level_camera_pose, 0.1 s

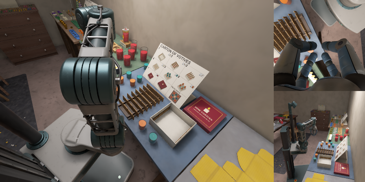R -150 402 454, 0 100 0, -85 0 53, 24, tips 0 -22 157, 21 0 158, 0 21 158, -21 0 158. Base. Camera 694, 3 73 68, 100 -4 0
R463600363500600500415500553024t500500500i500500500m500500500r500500500 B500500500

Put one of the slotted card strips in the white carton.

B523499439
